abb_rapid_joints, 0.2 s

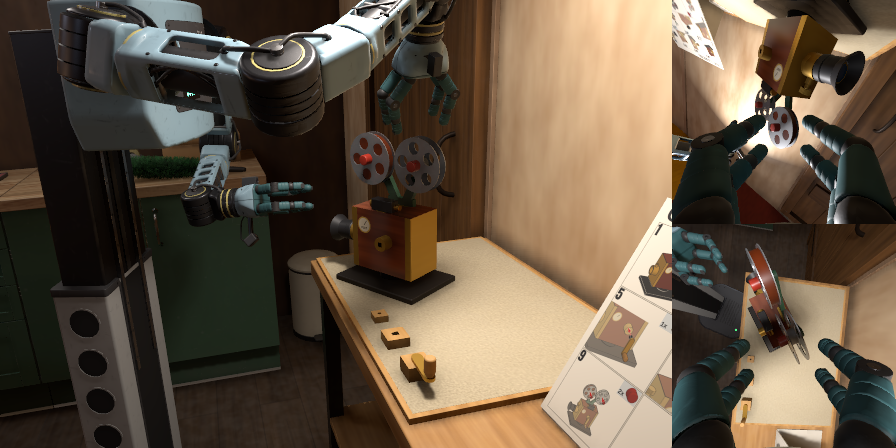R joints 75 21 -54 84 85 -103 33, 503 -38 335, -6 33 -94, 91 41 8, 70, tips 19 -43 131, 19 43 131, -19 43 131, -19 -43 131. L joints -11 39 -80 119 -102 -78 31, 285 69 173, 99 -11 9, 14 94 -32, 37, tips 19 27 131, 19 -27 131, -19 -26 131, -19 26 131. Torso joints 827. Base. Camera 446 -983 456, -9 95 -31, 100 8 -5
T_ROB_R: MoveAbsJ [74.9,21.3,-54.2,83.7,85.4,-103.3,33.4], vmax, fine, tool0;
T_ROB_R: g_MoveTo 70.1;
T_ROB_R: Set_thumb [18.6,-42.9,130.8];
T_ROB_R: Set_index [18.6,43.4,131.0];
T_ROB_R: Set_middle [-18.6,43.2,131.0];
T_ROB_R: Set_ring [-18.6,-42.8,130.9];
T_ROB_L: MoveAbsJ [-10.6,38.7,-80.1,119.0,-102.5,-77.8,31.2], vmax, fine, tool0;
T_ROB_L: g_MoveTo 37.2;
T_ROB_L: Set_thumb [18.6,26.6,131.4];
T_ROB_L: Set_index [18.6,-26.8,131.0];
T_ROB_L: Set_middle [-18.6,-26.2,131.2];
T_ROB_L: Set_ring [-18.6,26.4,131.1];
Set_torso [827.2];
Set_base [0.0,0.0,0.0];

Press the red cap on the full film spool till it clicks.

T_ROB_R: MoveAbsJ [80.0,13.1,-61.9,78.4,89.3,-104.2,25.0], vmax, fine, tool0;
T_ROB_R: g_MoveTo 70.6;
T_ROB_R: Set_thumb [18.7,-42.8,131.1];
T_ROB_R: Set_index [18.6,44.2,131.2];
T_ROB_R: Set_middle [-18.6,43.5,131.0];
T_ROB_R: Set_ring [-18.6,-43.2,131.1];
T_ROB_L: MoveAbsJ [-12.8,42.3,-78.6,121.2,-99.2,-76.7,15.7], vmax, fine, tool0;
T_ROB_L: g_MoveTo 37.1;
T_ROB_L: Set_thumb [18.6,26.4,131.4];
T_ROB_L: Set_index [18.6,-27.1,131.0];
T_ROB_L: Set_middle [-18.6,-26.3,131.2];
T_ROB_L: Set_ring [-18.6,25.8,131.0];
Set_base [0.1,0.1,0.0];
